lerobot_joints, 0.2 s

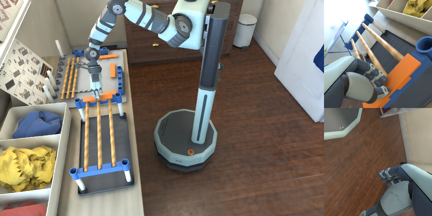R joints -10 3 3 29 36 63 6, -97 -347 558, -15 -52 -84, 96 12 -25, 81, tips 13 -10 103, 18 89 104, 3 90 105, -11 90 102. L joints 131 20 -5 101 51 -24 75, 405 474 1013, 0 0 -100, 44 -90 0, 6, tips 13 -30 105, 20 -48 105, 5 -49 105, -8 -34 56. Torso joints 824. Base. Camera -133 1213 1854, 18 -65 -74, -96 -26 0
{"right_j1.pos": -9.7, "right_j2.pos": 3.3, "right_j3.pos": 3.4, "right_j4.pos": 28.5, "right_j5.pos": 35.6, "right_j6.pos": 63.1, "right_j7.pos": 5.8, "right_grip.pos": 100, "right_thumb_x.pos": 12.5, "right_thumb_y.pos": -10.4, "right_thumb_z.pos": 103.3, "right_index_x.pos": 17.7, "right_index_y.pos": 89.0, "right_index_z.pos": 104.3, "right_middle_x.pos": 3.3, "right_middle_y.pos": 89.6, "right_middle_z.pos": 105.3, "right_ring_x.pos": -10.5, "right_ring_y.pos": 89.9, "right_ring_z.pos": 102.2, "left_j1.pos": 131.4, "left_j2.pos": 19.9, "left_j3.pos": -4.7, "left_j4.pos": 100.9, "left_j5.pos": 51.3, "left_j6.pos": -23.6, "left_j7.pos": 74.9, "left_grip.pos": 7, "left_thumb_x.pos": 12.7, "left_thumb_y.pos": -30.1, "left_thumb_z.pos": 104.8, "left_index_x.pos": 19.6, "left_index_y.pos": -48.3, "left_index_z.pos": 105.2, "left_middle_x.pos": 5.4, "left_middle_y.pos": -48.6, "left_middle_z.pos": 105.0, "left_ring_x.pos": -8.3, "left_ring_y.pos": -33.9, "left_ring_z.pos": 55.6, "t1.pos": 824.1, "forward.pos": 0.0, "left.pos": 0.0, "turn_left.pos": 0.0}

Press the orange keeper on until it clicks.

{"right_j1.pos": -9.5, "right_j2.pos": 3.2, "right_j3.pos": 3.5, "right_j4.pos": 28.9, "right_j5.pos": 35.9, "right_j6.pos": 63.2, "right_j7.pos": 6.0, "right_grip.pos": 100, "right_thumb_x.pos": 12.5, "right_thumb_y.pos": -10.3, "right_thumb_z.pos": 103.3, "right_index_x.pos": 17.8, "right_index_y.pos": 89.0, "right_index_z.pos": 104.3, "right_middle_x.pos": 3.3, "right_middle_y.pos": 89.6, "right_middle_z.pos": 105.3, "right_ring_x.pos": -10.6, "right_ring_y.pos": 89.9, "right_ring_z.pos": 102.2, "left_j1.pos": 130.2, "left_j2.pos": 20.2, "left_j3.pos": -4.6, "left_j4.pos": 100.2, "left_j5.pos": 50.9, "left_j6.pos": -23.1, "left_j7.pos": 75.3, "left_grip.pos": 7, "left_thumb_x.pos": 12.2, "left_thumb_y.pos": -30.5, "left_thumb_z.pos": 104.0, "left_index_x.pos": 20.2, "left_index_y.pos": -49.0, "left_index_z.pos": 104.6, "left_middle_x.pos": 5.4, "left_middle_y.pos": -48.8, "left_middle_z.pos": 105.1, "left_ring_x.pos": -8.3, "left_ring_y.pos": -33.5, "left_ring_z.pos": 55.1, "t1.pos": 824.1, "forward.pos": 0.0, "left.pos": 0.0, "turn_left.pos": 0.0}
